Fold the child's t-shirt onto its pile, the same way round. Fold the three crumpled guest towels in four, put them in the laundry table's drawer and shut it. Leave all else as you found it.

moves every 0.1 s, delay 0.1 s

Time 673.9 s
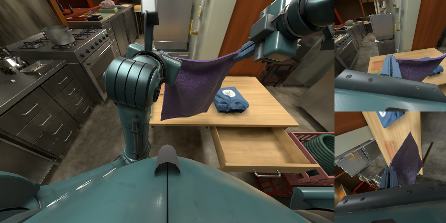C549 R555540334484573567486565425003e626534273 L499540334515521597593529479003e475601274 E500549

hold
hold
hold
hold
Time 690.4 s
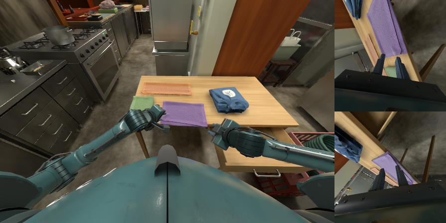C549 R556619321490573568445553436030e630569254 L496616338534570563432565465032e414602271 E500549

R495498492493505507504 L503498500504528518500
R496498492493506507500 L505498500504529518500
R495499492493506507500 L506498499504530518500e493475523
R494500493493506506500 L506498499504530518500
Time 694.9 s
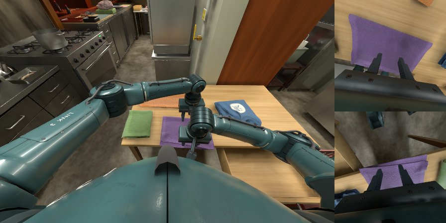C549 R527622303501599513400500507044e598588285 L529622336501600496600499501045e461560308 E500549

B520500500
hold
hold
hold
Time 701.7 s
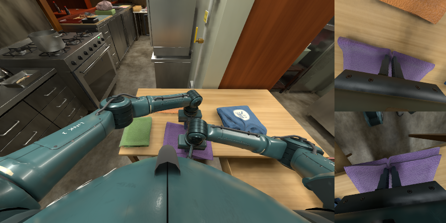C549 R528640303500600509400499506009e601590280 L530640335500600497600500501008e465569303 E500549

R501502500 L500504501500500500500
hold
R501503500 L499503501500500500497
hold
L499503501500500500497
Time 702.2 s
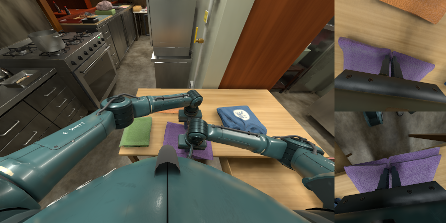C549 R528640303499600509400499506009e601590279 L530640335500600497600500500007e465569303 E500549

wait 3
R501496499500500499500 L500497501
R501489499501500499500 L500490501
R500484500502500500500 L499484501501499500500
R500482500 L499480501502500500500
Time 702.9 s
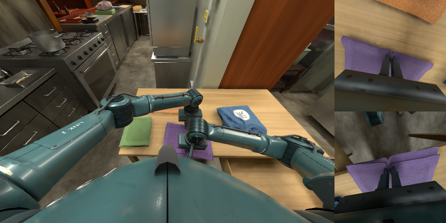C549 R528637303500599510400499506009e601589280 L530637335500600497600500501007e464567304 E500549

R500480500502500500500 L500480501502500500500
R500478500502500499500 L500479501
R500476499502500499500 L499477500501500501500
R500474500502500500500e500485512 L500475500502500501500
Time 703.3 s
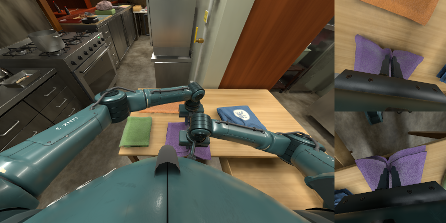C549 R528627303500599513400500506009e600586283 L530628335500600499600500501007e461563306 E500549

R501472500502499500500e503474518 L500472501502499500500
R501470500503498499500e503469520 L499469501
R501471500503498499500e502471517 L498470500502499500500
R501474500503498500500e503473513 L498474500502498500500
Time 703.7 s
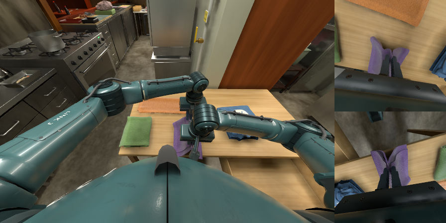C549 R528614303500598518400500505009e601574290 L530615335500600501600500501007e459557308 E500549

R502482500502495499500e504475510 L499481500501496500497
R502489500501492499500e505479506 L498488500501493500500
R503492500501489499500e506484502 L497492500501490499500
R505493501501488498500 L495493499501488498500
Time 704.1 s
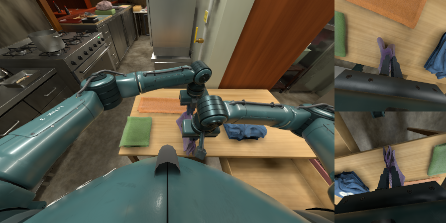C549 R529607303500598521400501495008e604565293 L529607335501600504600499510006e457554309 E500549

R506494502500487498500 L494494498501487498500
R506494502500487498500 L493494498501487498500
R507495502501487498500 L493495498500487498500
R508495502501487498500 L491496498500487498500e487498501
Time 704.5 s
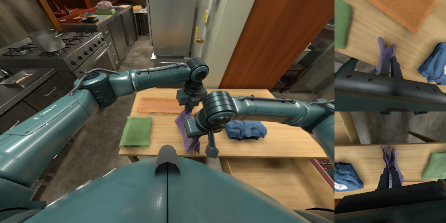C549 R532604303498598522403504476008e607561292 L526604334503600506596495529006e452554309 E500549

R509496503500487498500 L491496497501487498500e486498501
R509496504500487498500 L491496496501487498500e488499501
R509497504501486499500 L491497496500486499500
R509497504501486499500 L491497497500486499500
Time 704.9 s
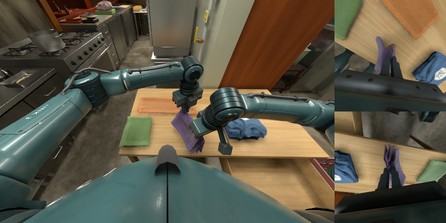C549 R535602305497597522410507457008e612559288 L522602333505600507588492547006e447553310 E500549

R508497504501487498500 L492498496500487498500
R507498504501487498500 L492498496501487498500
R507498504500486498500 L493498496501486498500
R506498504500486498500 L494498496500486498500
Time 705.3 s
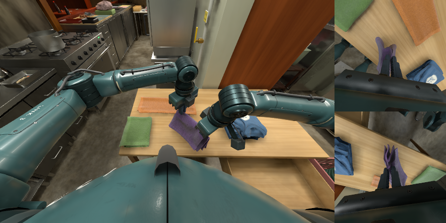C549 R539601307495597522421509439008e617556285 L518601331506599510576489564006e442554309 E500549

R505499504501487498500 L495499496500487498500
R504499504501487498500 L496499496501487498500
R504499504501487497500 L496499495501487498500
R504499504501487497500 L496499495500487498500
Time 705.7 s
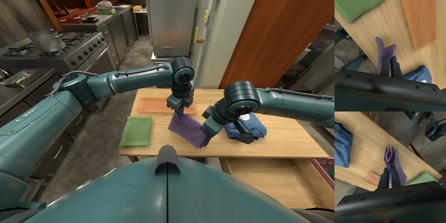C549 R541601308493597522435513425008e618555283 L517601330507599512561486578006e439556309 E500549

R504499505500487497500 L496499495500487498500
R504499506500488498500 L497499494501487498500
R503499506501488498500 L497499494501488498500
R503499506501488498500 L497499494500488498500
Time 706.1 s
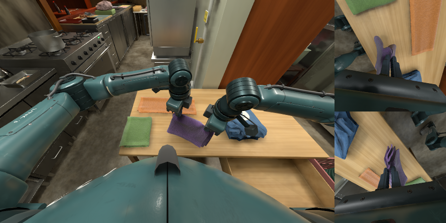C549 R543600311493597522451515414008e620554281 L515600327508599514545484588006e437557308 E500549

R502499506501489498500 L497499495500488498500
R502499506501489498500 L498500495501489498500
R502500506500489498500 L498500494501489498500
R502500506500490498500 L498500494500489498500
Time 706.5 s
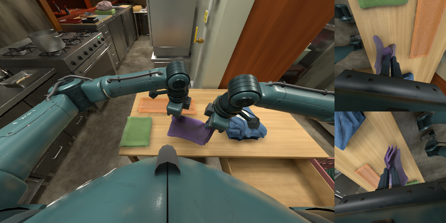C549 R544600313492597522467518407008e620553281 L514600325509598517529481594005e435558308 E500549

R502500505501490498500 L498499494500490498500
R502500505501490498500 L499499494500491499500
R501499506500491498500 L499500494500491499500e499500500
R501499505500491498500 L499500495501491498500e498499500
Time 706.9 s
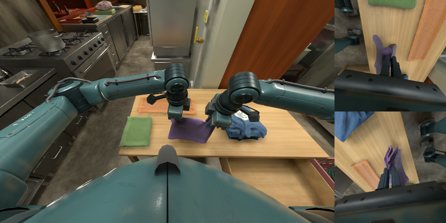C549 R545600316492597521482519404008e620553281 L513600322508598518514481597005e435559308 E500549

R501500505501492498500 L499500496501492498500
R501500505501493499500 L499500495500492499500
R501500504500493499500 L500500495500493499500
R501500504500494499500 L500500496500494499500
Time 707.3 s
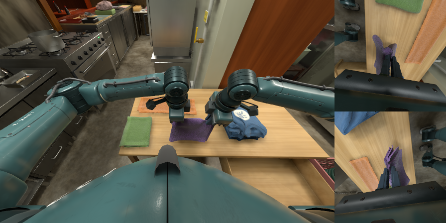C549 R545600318492597521494520402008e620553281 L513600320508598520502480598005e434560308 E500549

hold
hold
R500500500500499499500
hold
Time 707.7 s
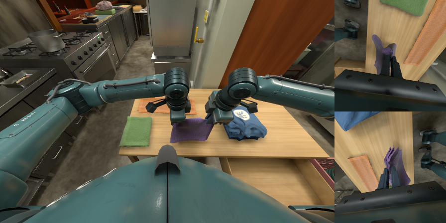C549 R545600319492598520498520402008e620552282 L513600319508598520498480598005e434560308 E500549

hold
hold
hold
hold
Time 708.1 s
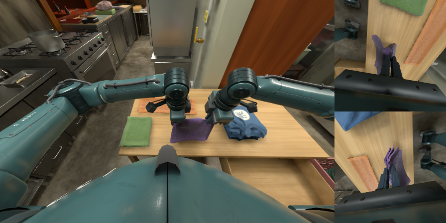C549 R545600319492598520499520402008e620552282 L513600319508598520498480598005e434560308 E500549

R500500499
hold
hold
hold
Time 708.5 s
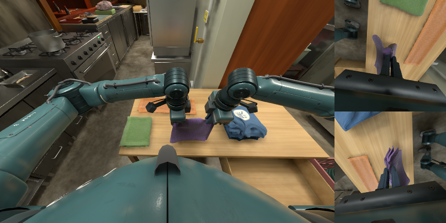C549 R545600319492598520499520402008e620552282 L513600319508598520498480598005e434560308 E500549

hold
hold
hold
hold
